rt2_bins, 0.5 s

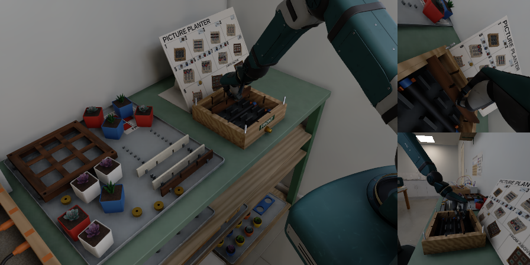R 734 13 79, 18 -29 -94, 91 41 5, 0, tips 15 38 124, 16 55 126, 7 45 62. Base. Camera -133 456 730, 72 -26 -65, -34 -94 -1

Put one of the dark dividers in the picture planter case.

0 127 128 113 128 128 128 255 128 128 128 128 128 128 128 128 128 128 128 128
